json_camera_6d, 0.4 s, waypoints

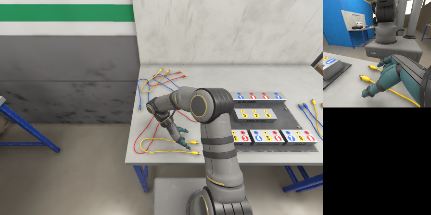R 120 148 678, 74 42 52, 1 77 -64, 51, tips 13 -4 105, 13 82 105, 5 37 63. Base. Head 0 50. Camera 651, 0 -64 -77
{"arm": {"position": [0.120, 0.148, 0.678], "rotation": [0.671, -0.482, -0.563, 0.012, 0.767, -0.642], "gripper": 0.051, "thumb": [0.013, -0.004, 0.105], "index": [0.013, 0.082, 0.105], "middle": [0.005, 0.037, 0.063]}, "base": [0.000, 0.000, 0.000], "head": [0.001, 0.873]}

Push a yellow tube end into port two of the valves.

{"arm": {"position": [0.119, 0.147, 0.677], "rotation": [0.669, -0.487, -0.562, 0.013, 0.764, -0.646], "gripper": 0.035, "thumb": [0.013, 0.008, 0.093], "index": [0.013, 0.069, 0.091], "middle": [0.005, 0.037, 0.063]}, "base": [0.000, 0.000, 0.000], "head": [0.000, 0.873]}
